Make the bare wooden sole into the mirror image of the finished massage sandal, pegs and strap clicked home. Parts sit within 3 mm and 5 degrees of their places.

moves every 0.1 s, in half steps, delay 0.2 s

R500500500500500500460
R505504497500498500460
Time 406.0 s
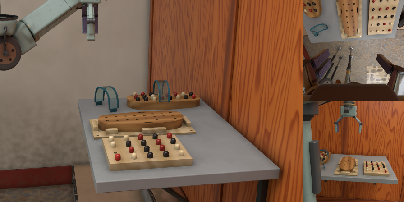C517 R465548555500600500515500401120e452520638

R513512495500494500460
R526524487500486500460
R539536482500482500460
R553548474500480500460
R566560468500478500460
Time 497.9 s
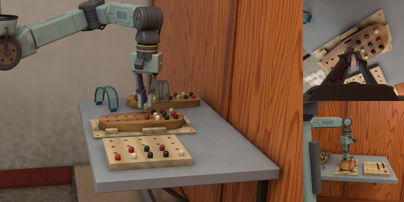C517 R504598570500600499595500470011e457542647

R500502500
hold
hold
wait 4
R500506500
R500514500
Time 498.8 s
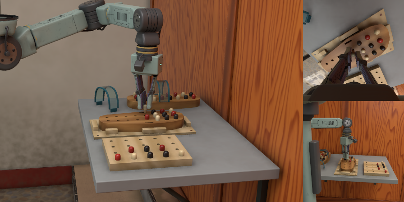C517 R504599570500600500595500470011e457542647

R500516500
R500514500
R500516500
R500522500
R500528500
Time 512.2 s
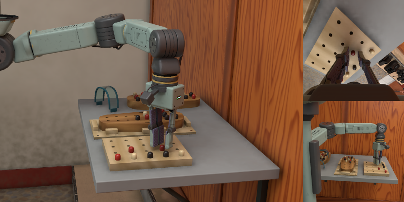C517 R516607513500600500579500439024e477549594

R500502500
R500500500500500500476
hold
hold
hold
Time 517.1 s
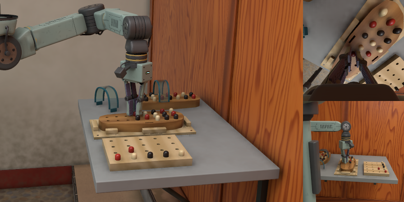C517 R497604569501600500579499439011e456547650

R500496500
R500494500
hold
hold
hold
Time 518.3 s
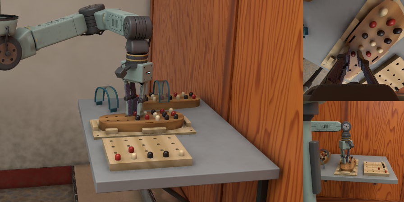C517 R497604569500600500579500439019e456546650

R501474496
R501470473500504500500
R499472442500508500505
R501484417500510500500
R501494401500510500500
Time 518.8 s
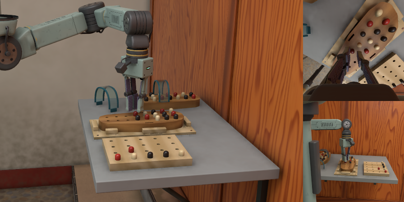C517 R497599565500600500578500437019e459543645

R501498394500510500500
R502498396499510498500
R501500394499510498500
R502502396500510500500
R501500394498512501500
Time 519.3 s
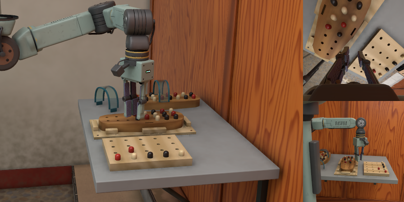C517 R497597539500600500571500430024e471542622

R502500396498510499500
R501502394498510499500
R502506398499510498500
R501516417499510498500
R500522438499510498500
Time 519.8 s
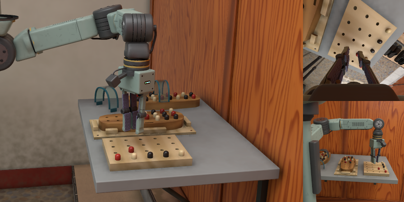C517 R498598510499600500564500423024e475544595

R502522468498508499500
R501516489
R502508499
R500502500500500500500
hold
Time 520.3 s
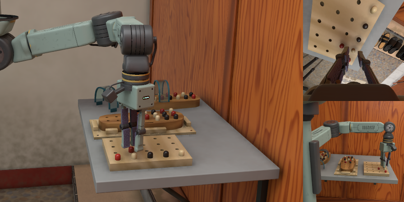C517 R498602499500600500559500419024e476546587

hold
hold
R500512500
R500524500
R500526500
R501518502
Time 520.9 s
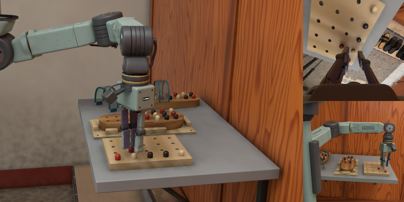C517 R498604499500600500559500419024e476548587

R500510500
R500504500
hold
R500500500500500500476
hold
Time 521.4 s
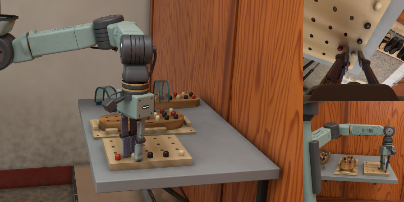C517 R498608499500600500559500419024e476549587

hold
hold
hold
hold
hold
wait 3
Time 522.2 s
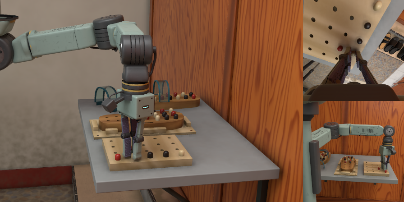C517 R498608499500600500559500419012e476549587

hold
hold
R500498500
R500488500
R501476502
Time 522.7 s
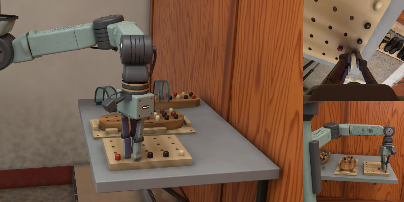C517 R498608499500600500559500419011e476549587

R500458508500496500500
R499446521500492500500
R494450549500490500500
R491466577500490500500
R491482593501490502500
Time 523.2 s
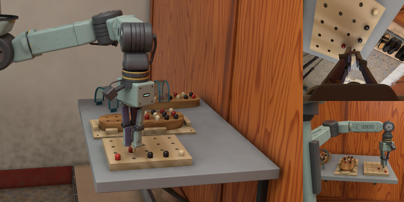C517 R498598502500600499562499422011e475543592

R490494596501490502500
R490500596502490501500
R490502598502490501500
R490502596501490502500
R490502596501490502500
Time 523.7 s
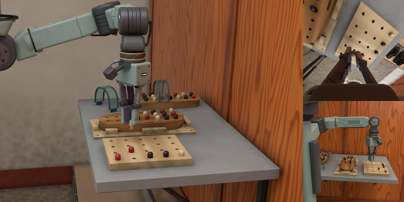C517 R495594527501600500569499428011e471540617

R490502596501490502500
R491504591501490502500
R492512581502490499500
R494518564502490499500
R495518538500492500500
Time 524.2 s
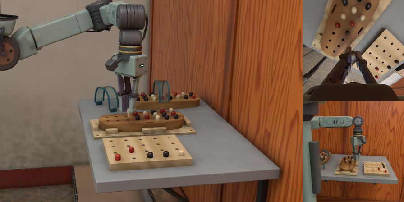C517 R492595552500600499576499435011e462541639

R498514515501496502500
R501508504
hold
R500502500
hold
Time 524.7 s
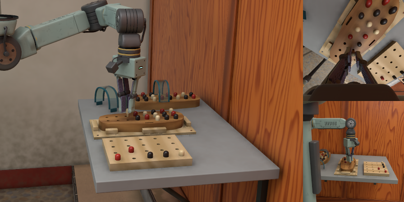C517 R492599559500600500579500438011e460543644

hold
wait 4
R500506500
R499512498
R499514498
R500514500
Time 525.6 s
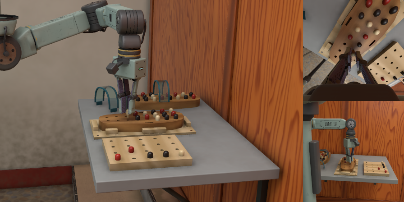C517 R492600559500600500579500438011e460543644

R500518500
R500522500
R500526500
R500528500
R500524500
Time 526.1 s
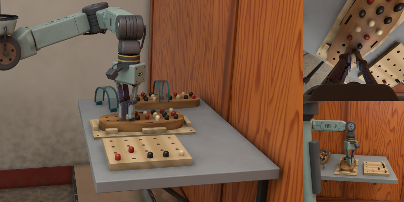C517 R492604559500600500579500438011e461545644

R500518500
R500510500
R500500500
R500496500
R500494500
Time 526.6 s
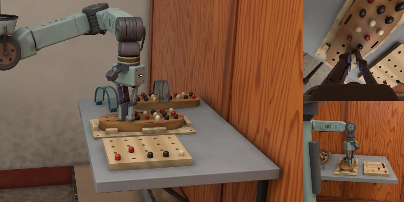C517 R492604559500600500579500438011e461545644

hold
hold
hold
R500502500
R500504500500500500510
R500502500500500500508
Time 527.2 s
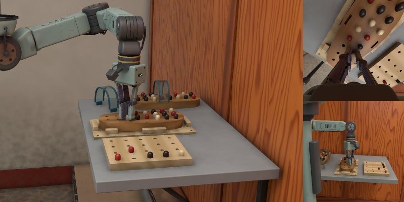C517 R492604559500600500579500438011e461545644

hold
hold
R500498500
R500488500
R501476496
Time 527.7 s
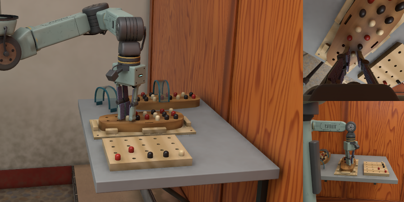C517 R492604559500600500579500438019e461545644

R503470472
R504472445500500500505
R505484424
R508494417
R507498416
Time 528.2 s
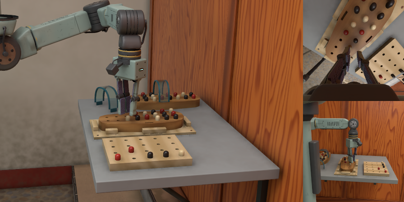C517 R492598551500600500579500438023e465541635

R507500416
R507500416
R508500417
R507502416
R508506417
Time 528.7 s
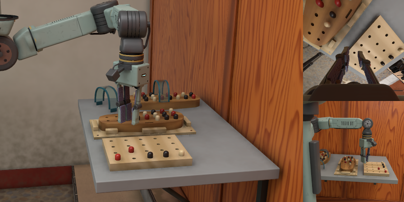C517 R494597528499600500579501438024e473541613

R506516428
R504524445
R504522468
R501516487
R499508498
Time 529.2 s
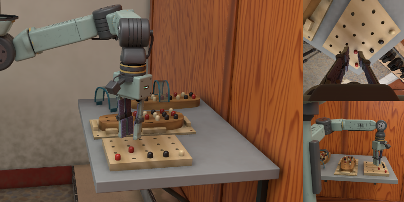C517 R496601509499600500579501438024e475544597

hold
hold
hold
hold
R502512499
R502524499
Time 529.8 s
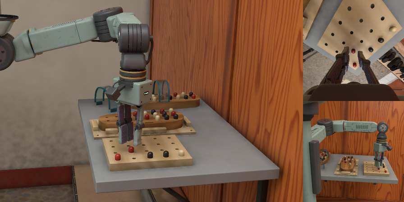C517 R496603509500600500579500438024e475544597

R500526500
R500518500
R500508500
R500504500
R500502500500500500476
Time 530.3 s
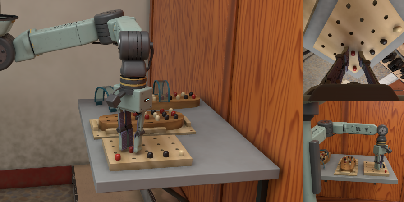C517 R496607509500600500579500438024e476547597

R500500500
hold
hold
hold
hold
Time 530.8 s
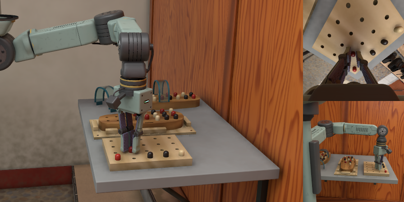C517 R496608509500600500579500438012e476547597

hold
hold
R500498500
R500488500
R499476502
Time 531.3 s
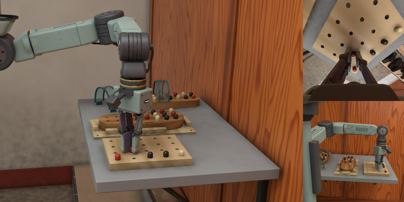C517 R496608509500600500579500438011e476547597

R498458509
R497446521
R496450549
R493464576
R491482591
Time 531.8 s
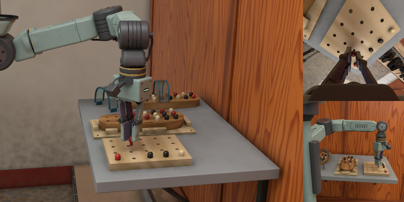C517 R496598512500600500579500438011e474541602

R489494594
R490500596
R491500593
R491502593
R489502594
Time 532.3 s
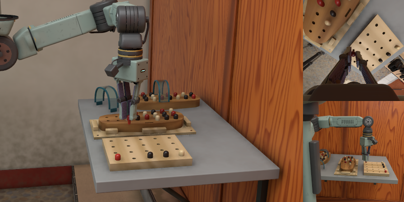C517 R493594536500600499579499438011e468540626

R489502594
R491504591
R491510579
R493518560
R497518536
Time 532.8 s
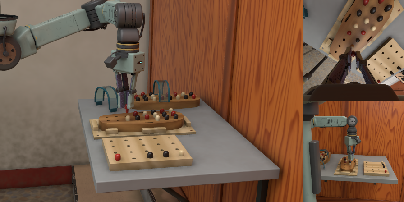C517 R490595561500600499579499439011e457542647

R500514515
R501508504
R500504500
R500502500
hold
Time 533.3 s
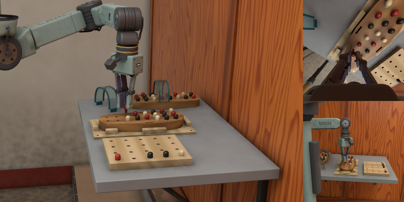C517 R490599568500600500579500438011e455544651

hold
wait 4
R500508500
R500514500
R499516498
R500514500
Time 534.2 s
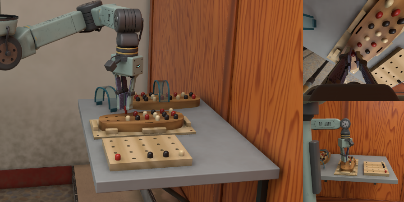C517 R490600568500600500579500438011e455544651

R500516500
R500522500
R500528500
R500528500
hold
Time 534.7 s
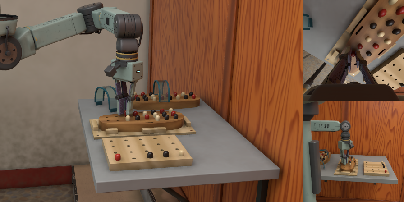C517 R490604568500600500579500438011e455546651

hold
R500510500
R500500500
R500496500
R500494500
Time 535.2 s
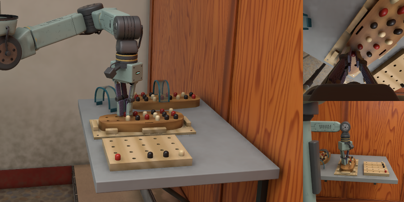C517 R490604568500600500579500438011e455546651

hold
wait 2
R500502500
R500504500499500498510
R500504500499500498508
hold
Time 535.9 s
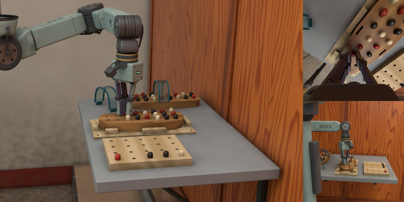C517 R490604568500600500579500438011e455546651

hold
R500498500
R500486500
R501474496
R508470473
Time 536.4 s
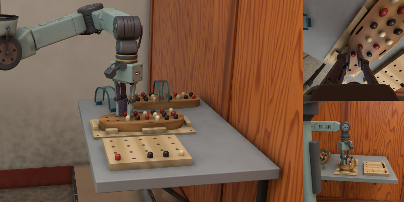C517 R490604568501600500579499438019e455546651

R515474445501500502505
R522482418
R525492405
R528498400
R528500402
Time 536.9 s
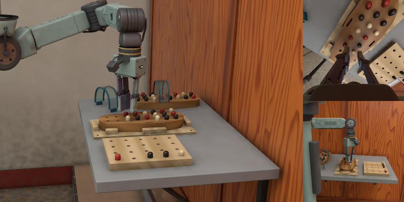C517 R493598555499600500579500438024e464542637

R526500402
R526502400
R528502400
R528502400
R526502402
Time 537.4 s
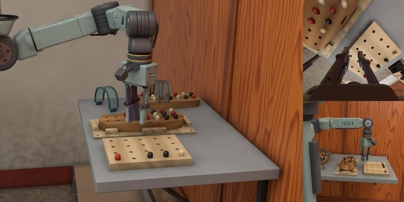C517 R501598528499600500579501438024e473542610

R527506404
R522516418
R517524440
R510524468
R506518490
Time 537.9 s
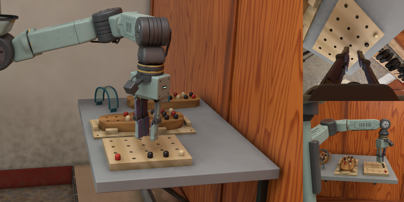C517 R507600504499600500579501438024e475546586

R501508498
hold
R500500500
hold
hold
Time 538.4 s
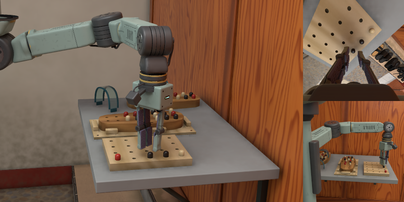C517 R508603501500600500579500439024e476547585

hold
R500512500
R500524500
R500524500
R501518502
R501510502
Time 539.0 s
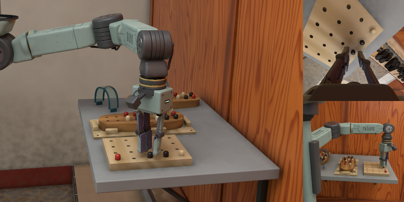C517 R508606501500600500579500438024e476548586

hold
hold
R499500498500500500476
hold
R500500500
hold
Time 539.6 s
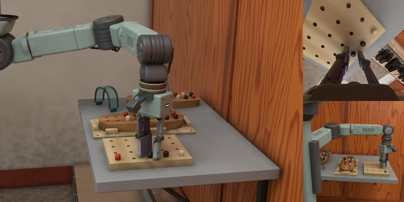C517 R508608501500600500579500438023e476549586

hold
hold
hold
hold
R500494500
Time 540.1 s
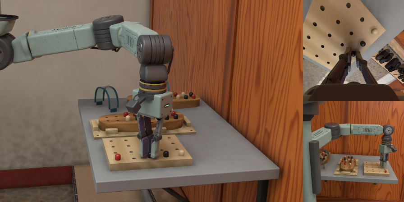C517 R508608501500600500579500438012e476549586

R500484500
R499466504
R495448512
R486446533
R474458560
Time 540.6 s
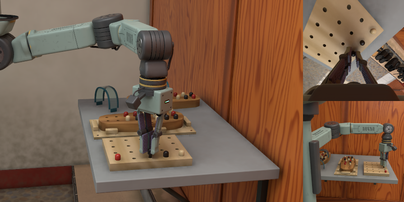C517 R508602502500600500579500438011e476546587

R468474583
R463488590
R462498591
R463502588
R462502591
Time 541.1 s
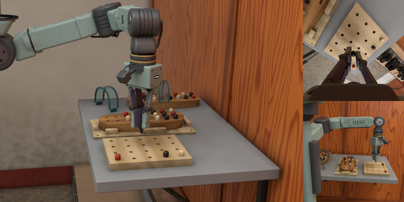C517 R500594520501600499579499438011e473540609

R462502593
R462500593
R463502588
R464508584
R471516570
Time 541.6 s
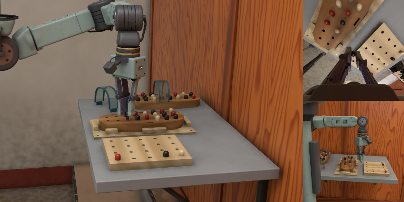C517 R490594544501600499579499438011e465540634

R480520549
R491518521
R498512507
R501506502
hold
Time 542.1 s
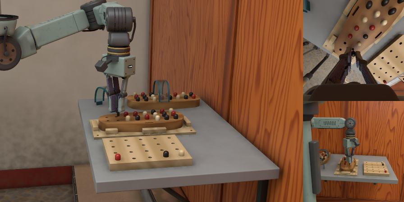C517 R484598557500600500579500438011e459542644

hold
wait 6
R500508500
R500514500
R500516500
R500514500
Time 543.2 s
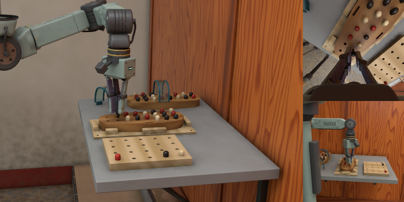C517 R484600558500600500579500438011e459543644

R500518500
R500522500
R500526500
R500526500
R500522500500500500500
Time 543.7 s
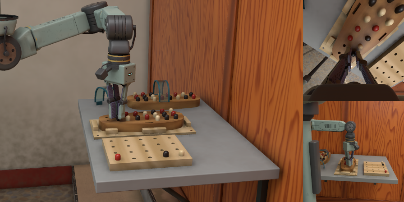C517 R484604558500600500579500439011e460545645

R500520500
R500510500
R500500500
R500498500
R500496500
